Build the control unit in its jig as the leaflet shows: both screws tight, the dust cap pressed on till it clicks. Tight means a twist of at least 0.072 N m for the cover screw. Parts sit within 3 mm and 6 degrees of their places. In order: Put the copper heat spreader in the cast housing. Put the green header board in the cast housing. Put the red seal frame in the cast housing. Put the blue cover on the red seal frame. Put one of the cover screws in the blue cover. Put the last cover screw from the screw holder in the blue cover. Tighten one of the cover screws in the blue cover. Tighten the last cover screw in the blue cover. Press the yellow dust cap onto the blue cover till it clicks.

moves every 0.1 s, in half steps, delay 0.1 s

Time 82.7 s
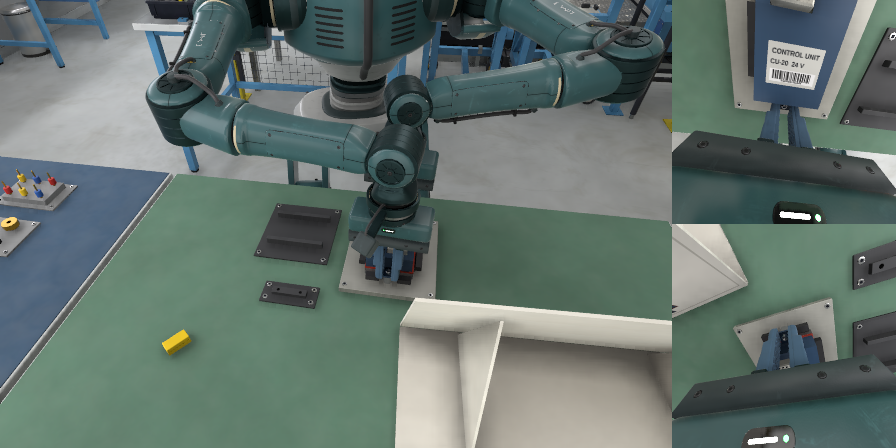C543 R516630360500600500401500517012e446571386 L523629392500600500401500517013e597566398

R502504498500406502487 L496502500500406500487
R500504498500484500500 L500502500500482500500
R496504498500566500500 L504502500500566500500
R494504499500602500500 L506502499500604500500
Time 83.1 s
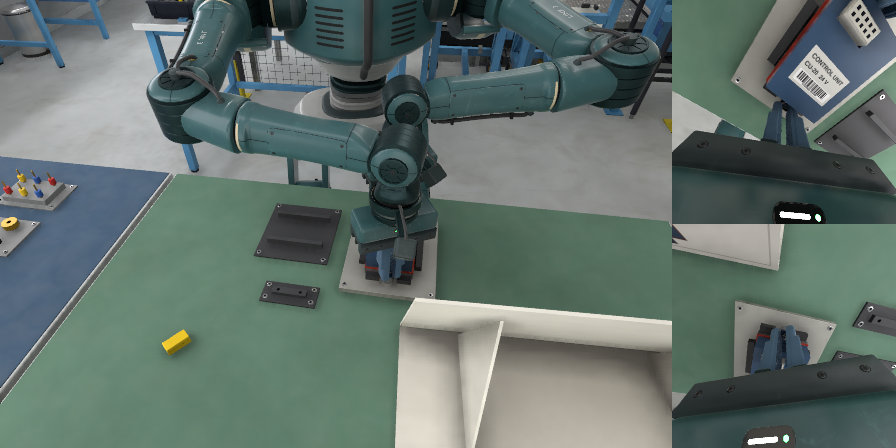C543 R516630360500600500402500482008e446570386 L522629393500600500402500481008e597568398

R494504499500610500500 L506502497500608500500
R494504501498600500500 L504502498502598500500
R494504501498584500500 L504502496502584500500
R496504500500550500500 L502502498500550500500
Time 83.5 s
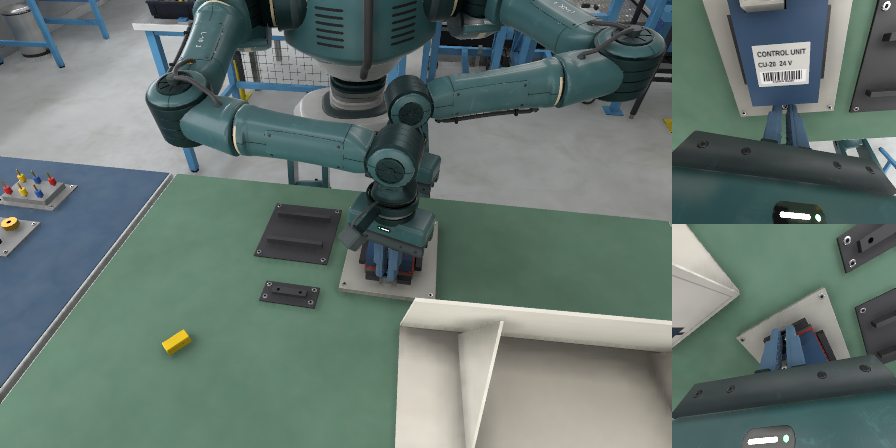C543 R515630360500600500416500554008e445571387 L523629392500600500416500555008e597566399

R498504498500520500500 L500502498
hold
R498504498
hold
hold
L498504498
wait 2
R500504498500470500514 L496504498500470500515e498496498
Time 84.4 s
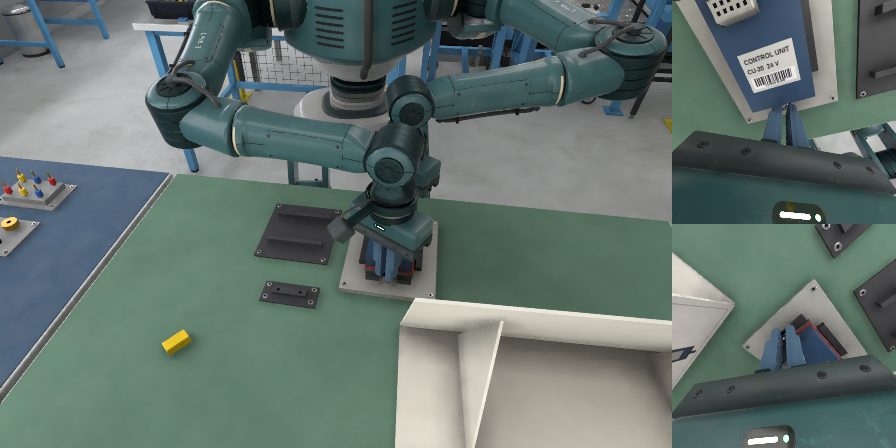C543 R515630360500600500425500566007e445572387 L524629392500600500425500566008e597565398

R502504496500438500505 L494504501500436500505
R502504498500412500500 L494504501500410500500
R502504498500394502500 L496504500500394500500
R506504497498386502500 L496504500502386500500
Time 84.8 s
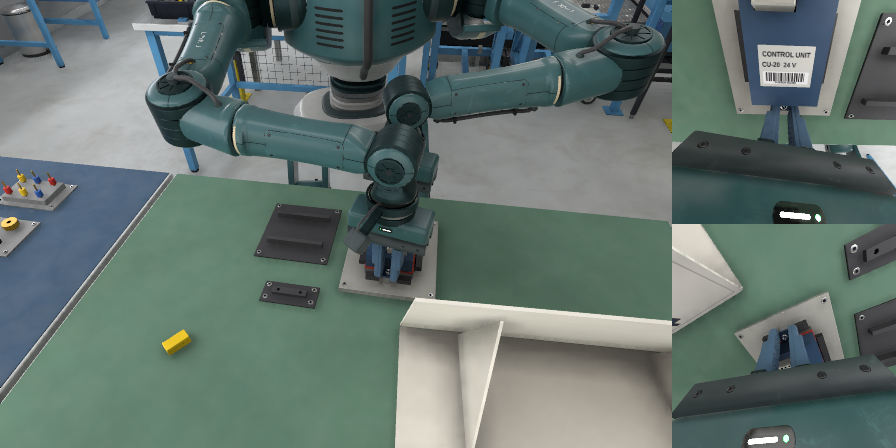C543 R516630360500600500404500529012e445571387 L522629392500600500405500530013e597565398

R506504497498400500487 L496504500502400500487
R500504500500480500500 L500504500500480500500
R494504501500566500500 L504504502500564500500
R492504501500604498500 L506504499500602500500
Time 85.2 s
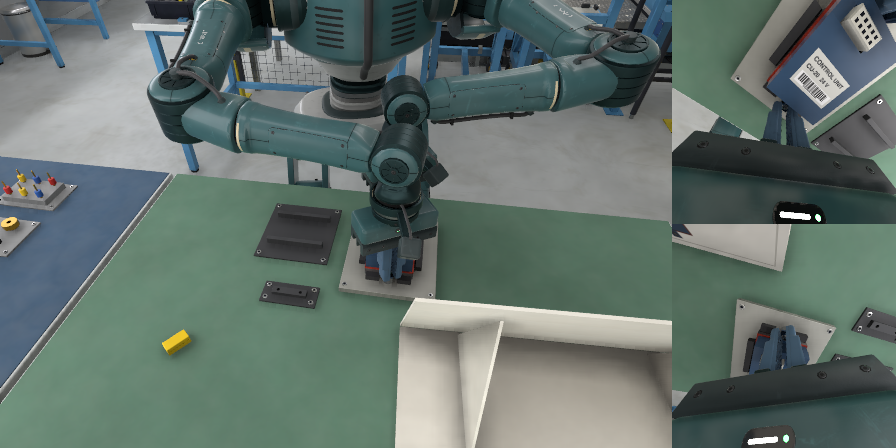C543 R517630360500600500404500474007e446570386 L522629392500600500403500474008e596567398

R492504501500610498500 L506504499500612500500
R494504503502612500500 L506504497500612500500
R494504503502596500514 L504504498502596500514
R498504502500520500505 L500504498502520500505
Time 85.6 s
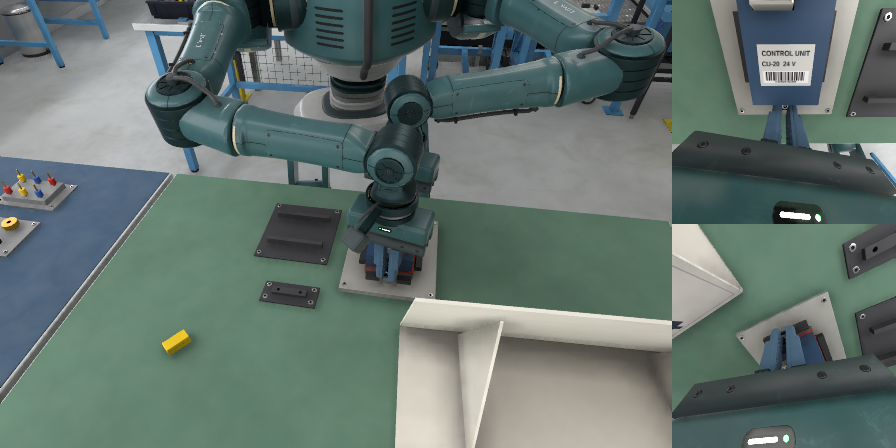C543 R515630360500600500414500551007e445572387 L523629392500600500414500551008e597565398

R502504500500436500500 L496504500500436500500
R504504498500398502500 L496504500500398500500
R504504496500392502500 L496504502500392500500
R504504498500392502500 L494504501502390500500
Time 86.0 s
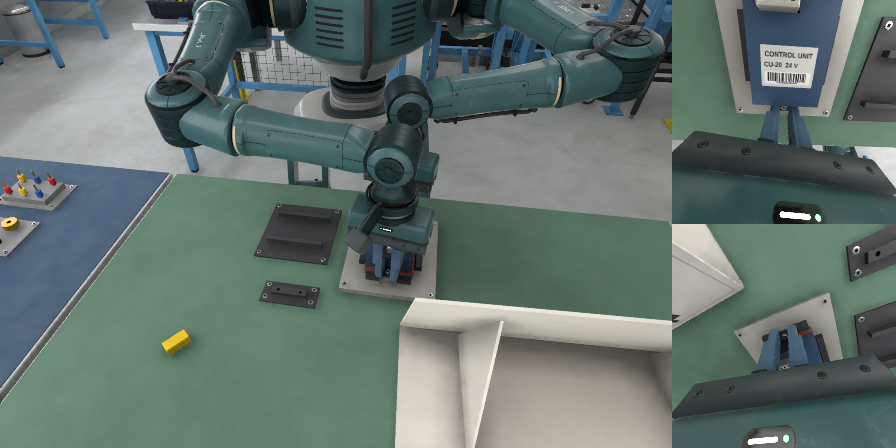C543 R516630360500600500404500526012e445571387 L523629392500600500404500527013e597566398

R504504500500406500487 L494504501502406500487
R500504500500482500500 L498504500502484500500
R496504498500566500500 L502504502500566500500
R494504499500604498500 L504504500500602500500
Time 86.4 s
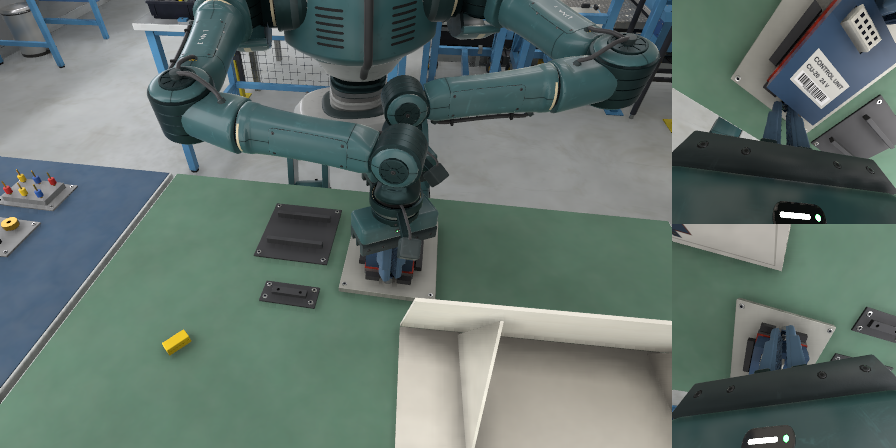C543 R516630360500600500402500481008e446570386 L522629392500600500402500481008e597567398

R494504501500610498500e492502501 L506504499500610500500e504482500
R494504501500600500500 L504504500500602500500
R494504503500584500500 L504504500502584500500
R496504500500552500500 L502504500502550500500
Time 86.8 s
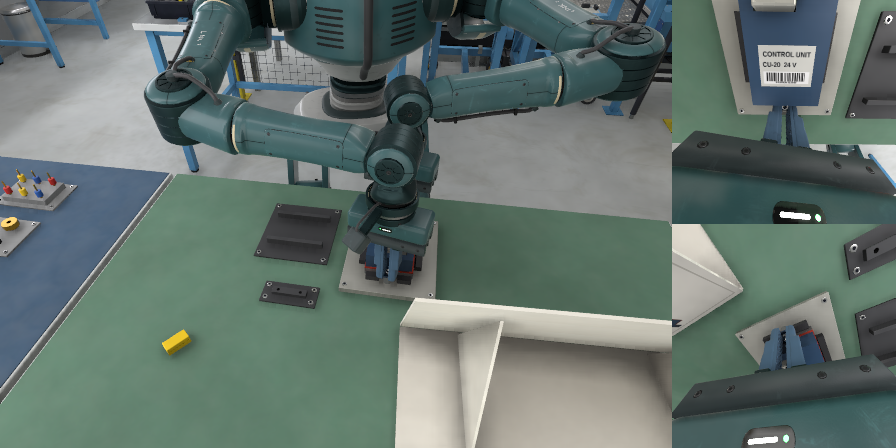C543 R515630360500600500416500554007e445571387 L523629392500600499416500555008e597564398

R498504500 L500504500500518500500
hold
hold
R500504500500472500514 L498504500500470500515
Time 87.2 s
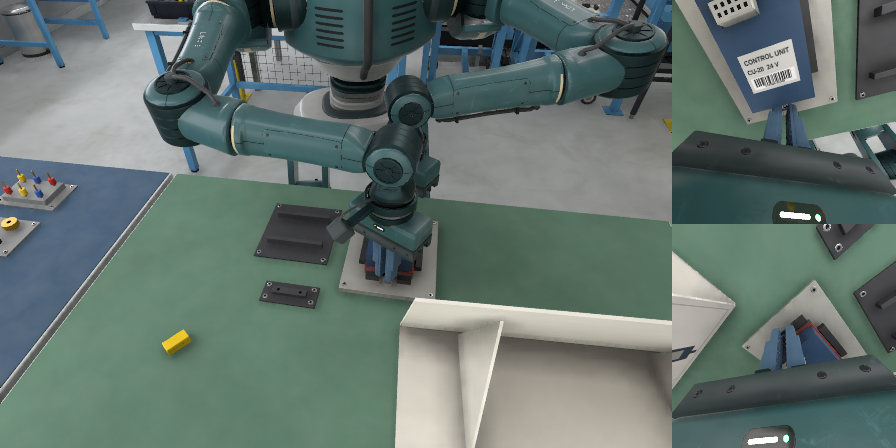C543 R515630360500600500424500565007e445571387 L523629392500600500425500566008e597564398

R502504498500438500505 L496504500500438500505
R504504498500412502500 L494504501502412500500
R504504498500394502500 L494504501502394500500
R506504497500388500500 L494504499500386500500
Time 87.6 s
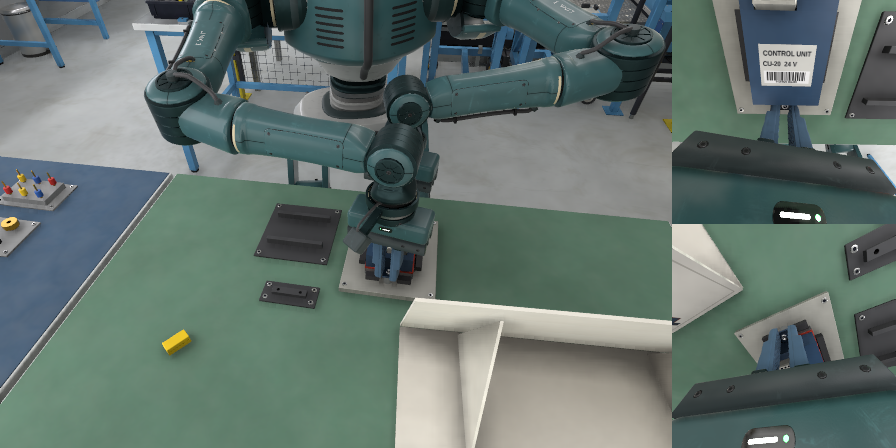C543 R516630360500600500404500529012e446570386 L523629392500600500405500530013e597566398

R504504500500402500487 L496504498500400500487
R500504502500480500500 L500504500500480500500
R494504501500564500500 L504504500500564500500
R494504501500602500500 L506504499500602500500
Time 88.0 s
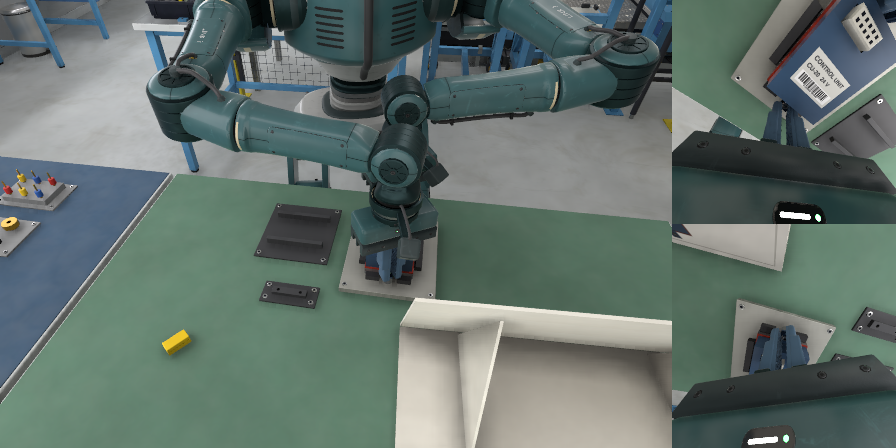C543 R517630360500600500403500474008e446569386 L522629392500600500403500474008e596568398

R492504501500610500500 L506504497500612500500
R494504503500612498500 L506504497500612500500
R494504503500598500514 L504504496500596500514
R498504502502520500505 L500504498500520500505
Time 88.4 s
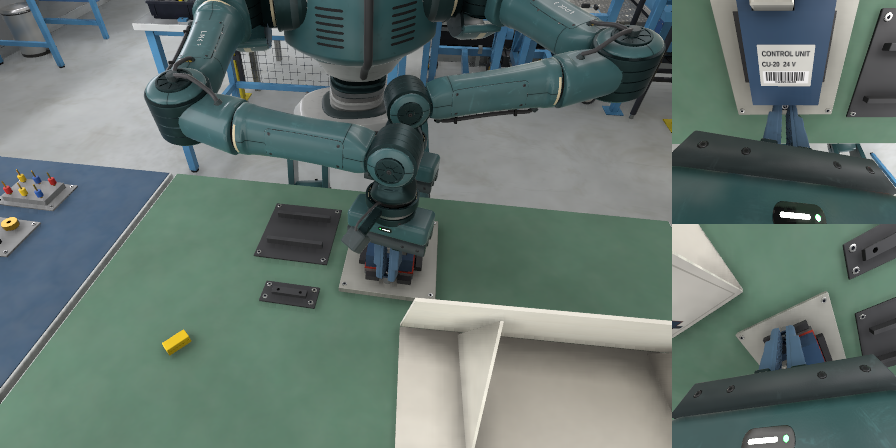C543 R515630360500600499414500550008e445571386 L523629392500600500414500551008e597565398

R502504500502438500500 L496504502502436500500e496500498
R504504498500400502500 L496504500502398500500
R504504496498392502500 L494504501500392500500
R504504496500392500500 L496504502500392498500
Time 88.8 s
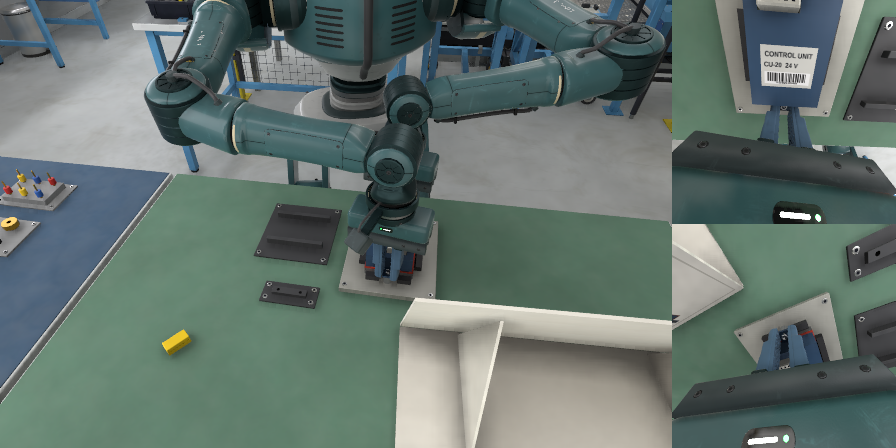C543 R516630360500600500401500516013e446570386 L522629392500600500401500517013e597566398

R506504499500406500487 L496504500502406500487
R502504500498482500500 L500504500502482500500
R494504499500566500500 L504504500500566500500
R494504499500604500500 L504504500500604502500
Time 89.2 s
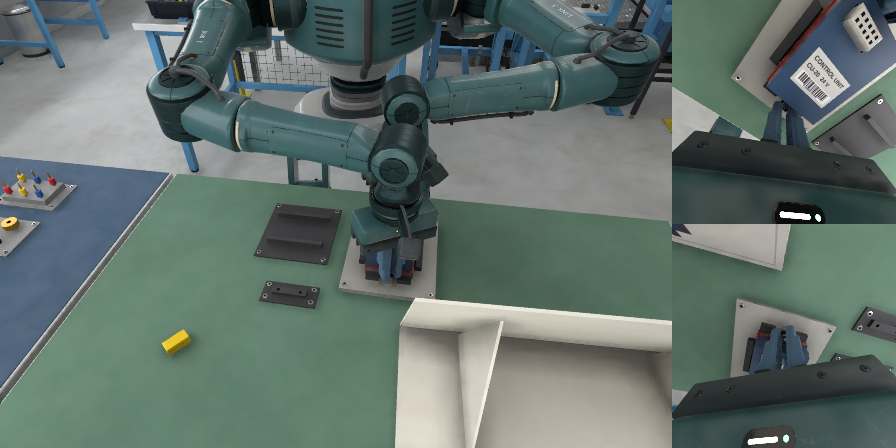C543 R517630360500600500404500474008e446569386 L522629392500600500404500474008e596567398

R494504501500610500500 L504504498500608502500
R494504501500600498500 L504504498500600500500
R496504500500584500500 L502504496500584500500
R496504500500552500500 L500504498500550500500
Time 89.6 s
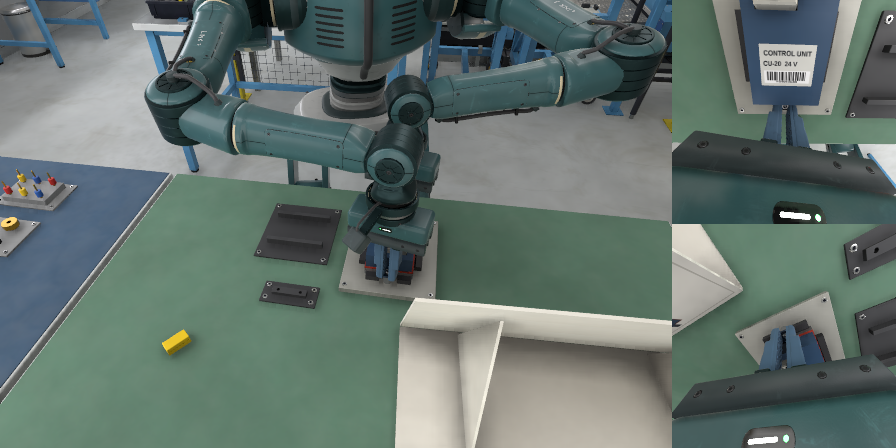C543 R515630360500600500416500554008e445571387 L523629392500600500416500554008e597564398

R498504500500520500500 L500504498500518500500
hold
hold
R500504500500472500515 L496504500500470500514
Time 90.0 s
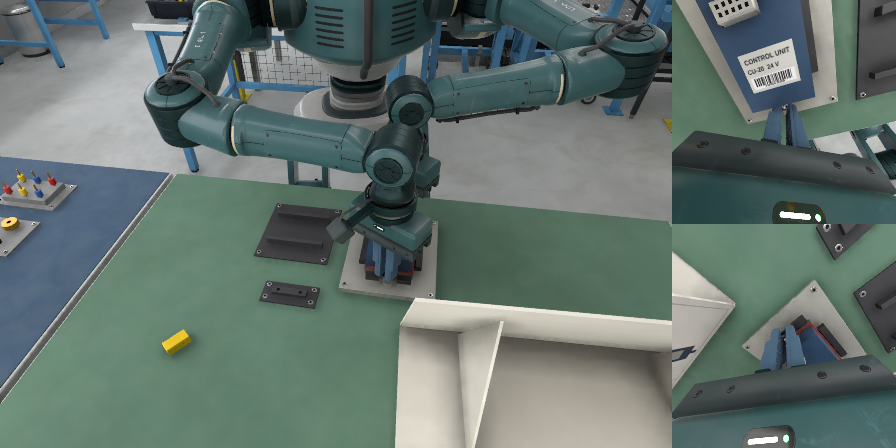C543 R515630360500600500424500565007e445571387 L523629392500600500425500566008e597564398

R502504498500438500505 L496504500500438500505
R502504498500412502500 L494504501500412500500
R504504498500396502500 L494504501500394500500
R504504498500388502500 L494504499500386500500
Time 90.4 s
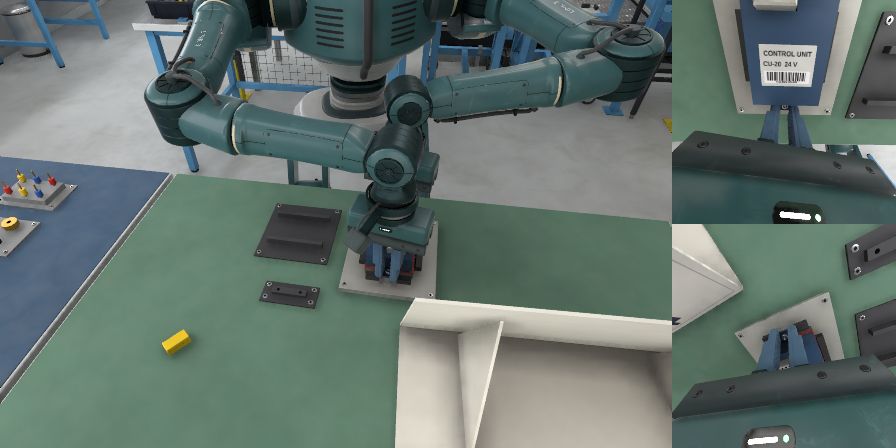C543 R516630360500600500404500529012e445570386 L523629392500600500405500530013e597566398

R504504498498400500487 L496504496500400500500
R502504500500480500500 L500500498500480500500
R496504498500564500500 L504498498500564500500
R494504499500602500500 L506498499500602500500
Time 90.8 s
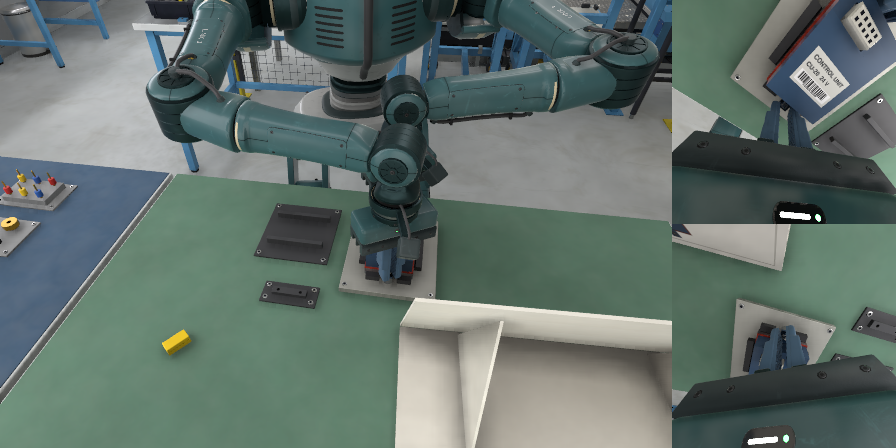C543 R517630360500600500403500474008e446569386 L522629392500600500403500474013e596568398

R494504501500612500500 L506498499500610500500
R494504501500614500500 L506500497500610500500
R494504503498598500514 L504500496500594500500e504486500
R498504500498520500505 L500500498500516500500
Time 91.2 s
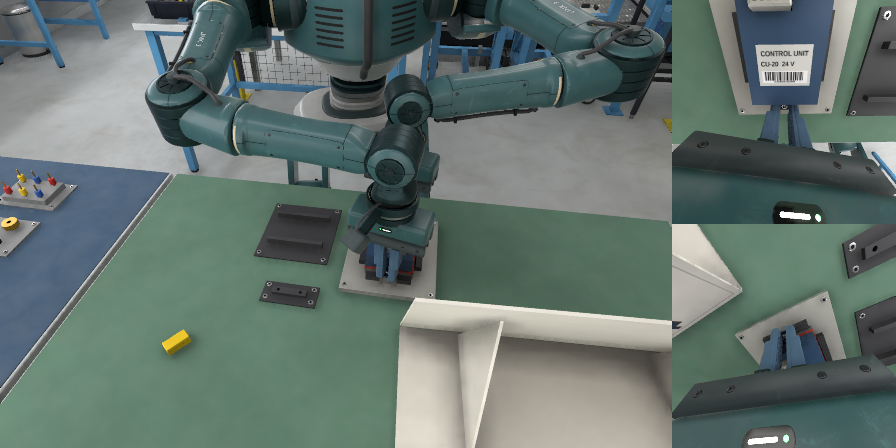C543 R515630360500600500414500551008e445571387 L523629392500600500415500552013e597565398

R502504500500436500500 L496500502502434500500
R504504500500398500500 L494500503500398500500
R506504495500392502500 L494500501500390500500
R504504496500392502500 L494500499500390500500
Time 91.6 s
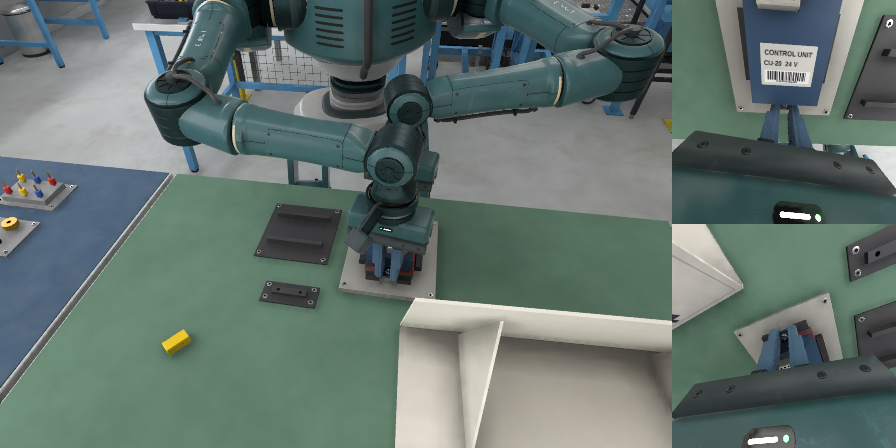C543 R516630360500600500404500526013e445570386 L523629392500600500404500527013e597566398

R504504498500406500487 L496502498500406500500
R500504500500482500500 L500502500500484500500
R496504500500566500500 L504500500500566500500e500482498
R494504499500604500500 L506500499500602500500
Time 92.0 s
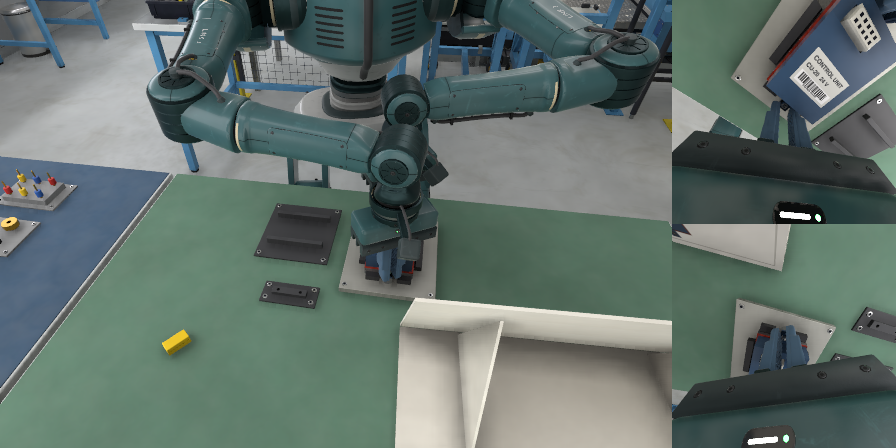C543 R517630360500600500404500474008e446569386 L522629392500600500403500474013e596568398

R494504499498608500500 L506500499500606500500
R494504501498600500500 L504500498500598500500
R494504501500586498500 L504500498500582500500
R496504500500552500500 L502500498500548500500
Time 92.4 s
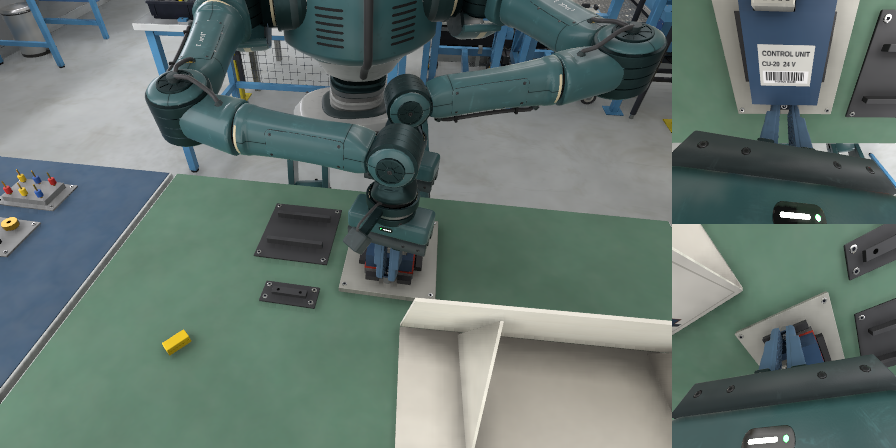C543 R515630360500600500416500554008e445571387 L523629392500600500417500555013e597564398

L500500498500516500500
R500504500500504500500
hold
R500504500500502500514 L500500500
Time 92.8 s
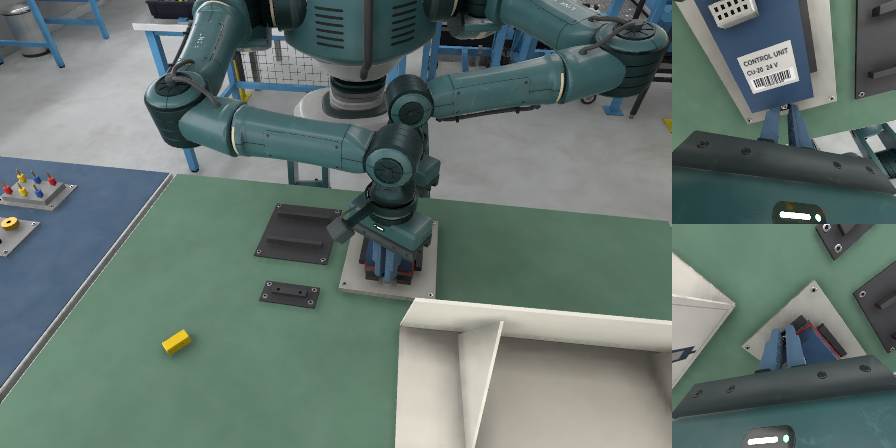C543 R515630360500600500424500565007e445572387 L523629392500600500425500566013e597564398

R498502498500502500505 L502500502
R496502496 L504498504
R495502494 L504498504
hold
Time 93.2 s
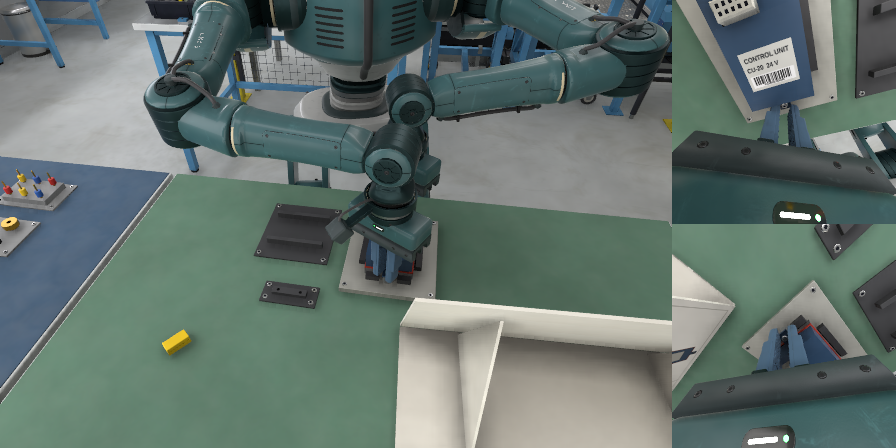C543 R515630360500600500425500566012e445572387 L524628393500600500425500566013e598564398

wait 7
L500500500
hold
hold
R504502500500466500500 L496504498500466500500
R506504501500428500500 L492508497500428500500
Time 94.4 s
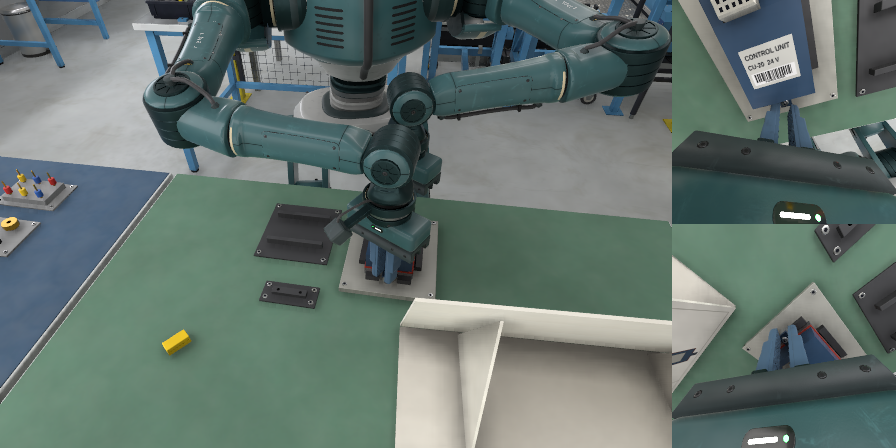C543 R515630360500600500425500566012e444572387 L524628393500600500425500566013e598563399

R508504501500406502500 L492506497502408500500
R506504499498396502500 L494502499502396500500
R504504500498390500500 L496502500500392500500
R504504502500404500487 L496502500500406500487
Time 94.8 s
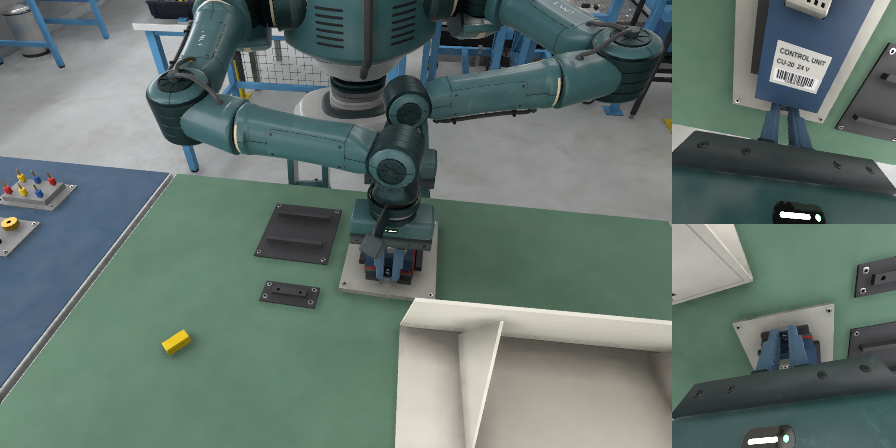C543 R516630360500600500400500507013e446570386 L522629392500600500400500506013e597566398

R502504500500484500500 L500502500500484500500
R498504498500566500500 L502502500500566500500
R494504499500604500500 L504502500500602500500
R494504499500610500500 L504502500500608500500
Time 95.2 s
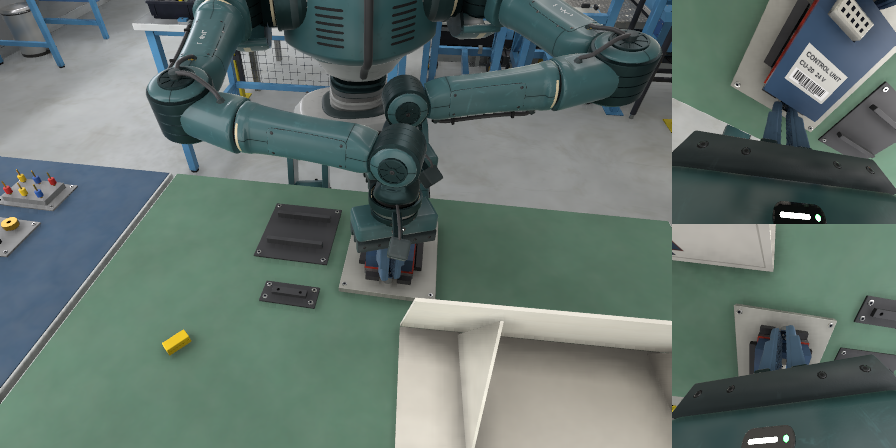C543 R516630360500600500400500501008e446570386 L523629392500600500400500501008e597566398

R494504501500600500500 L504502498500600500500
R496504500500584500500 L502502498502584500500
R496504500500550500500 L500502498502550500500
R498504500500520500500
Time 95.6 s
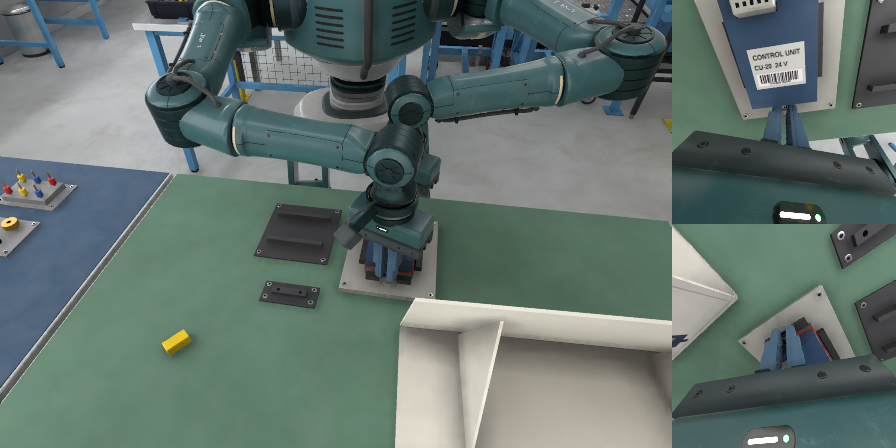C543 R515630360500600500422500563008e445572387 L523629392500600500423500564008e597564398

hold
hold
R498502496500500500514 L502498504500500502515
R495502494500500500505 L505496506500500502505
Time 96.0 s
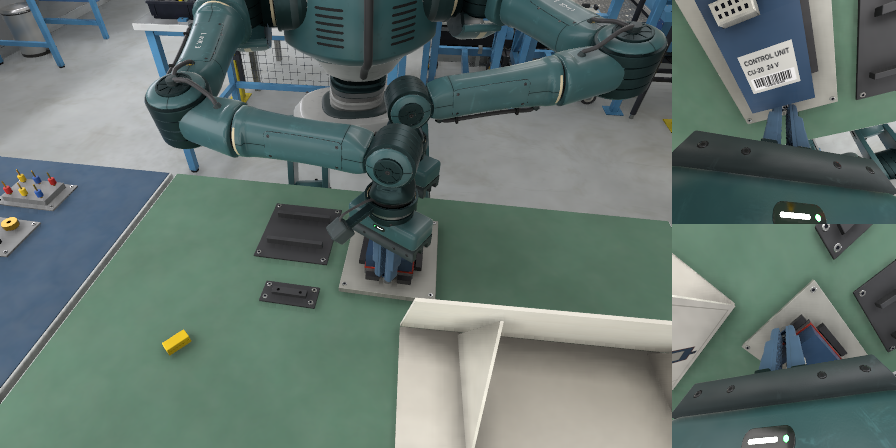C543 R515630360500600500425500566007e445572387 L523629392501600500425500566008e597564398

R493502495 L502496504500500500500
L500498500
hold
hold
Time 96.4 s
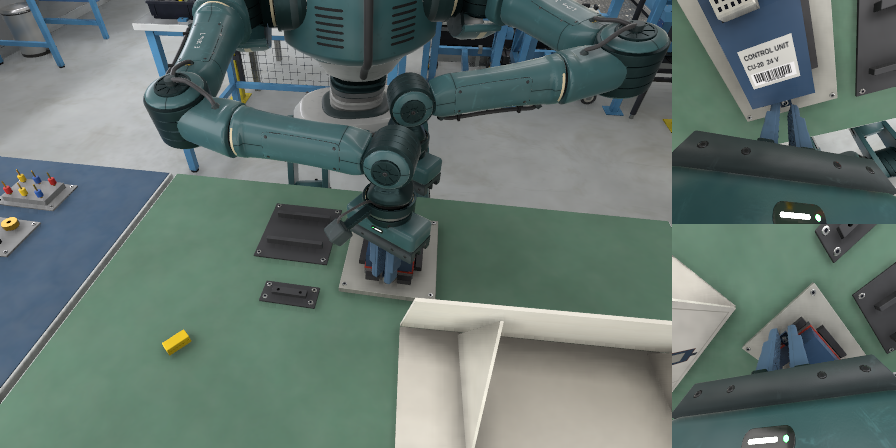C543 R514630359500600501425500566012e444572387 L524628393500600500425500566013e598564399

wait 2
R504502500498466500500 L496504498500466500500
R508504501498430500500 L492508497500428500500
R508504501500408502500 L492506497500406500500
R506504501500396502500 L494502499500396500500
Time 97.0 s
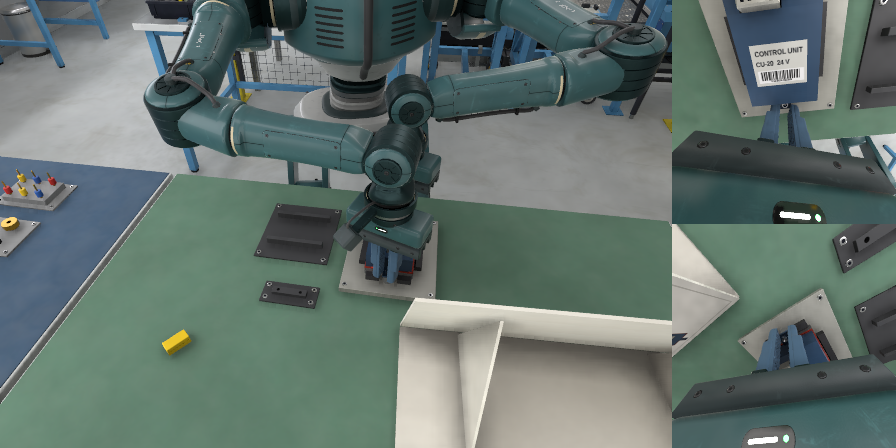C543 R515630360500600500407500536012e446571386 L523629392500600500407500536013e597566398

R506504499500390500500 L496502500500392500500e494504499
R504504502500404500487 L496502500502406498487
R500504502500482500500 L500502500502484500500
R496504500500566500500 L504502500500566502500
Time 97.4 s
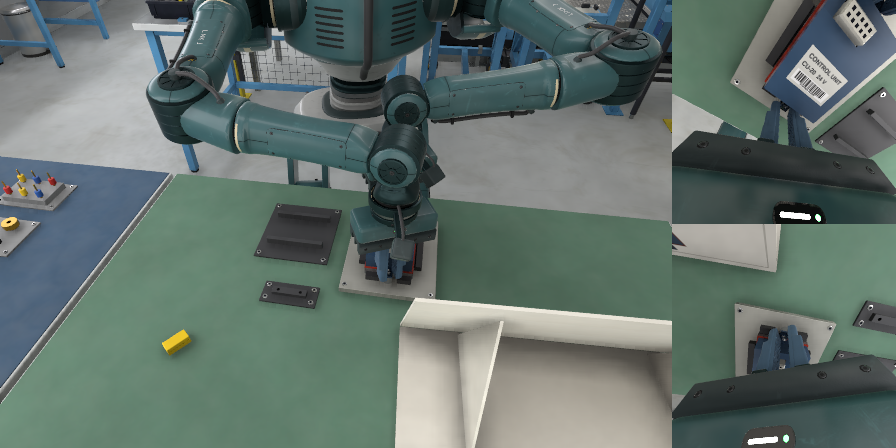C543 R517630360500600500405500470011e446569386 L522629392500600500405500469009e596567398

R494504499500602500500 L504502500500604500500
R494504501500610500500e498500500 L504502500500610500500
R494504503500612498500 L504502498500610502500
R494504503500596498514 L504502498500596502515
